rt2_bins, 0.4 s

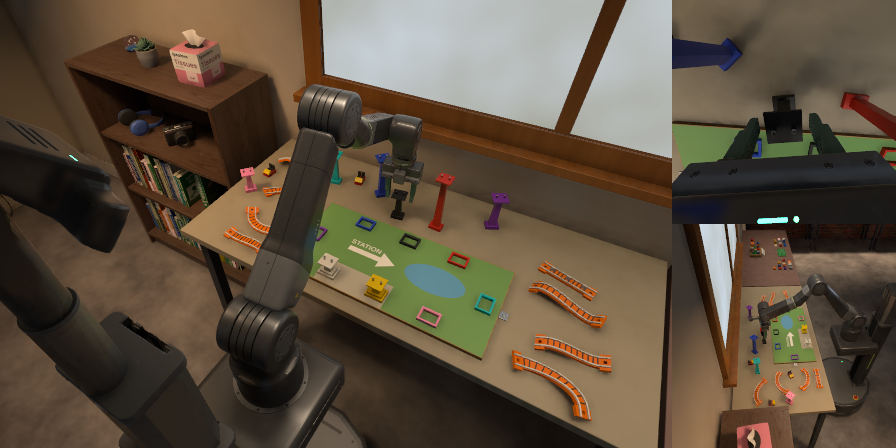R 698 -10 890, 1 0 -100, 16 -99 0, 62. Base. Camera -216 -359 1706, 61 39 -70, 52 -86 -2

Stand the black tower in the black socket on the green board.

0 128 128 127 128 129 128 181 128 128 128
